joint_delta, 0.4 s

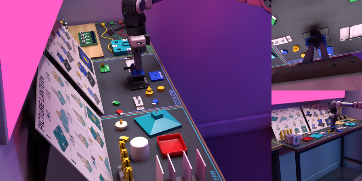R joints 48 86 -86 106 88 -95 46, 725 48 72, 0 0 -100, 22 -98 0, 21. Torso joints 584. Camera 614 1486 763, 8 -87 -48, -100 -5 -7

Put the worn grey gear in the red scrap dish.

R500497498500497502500479
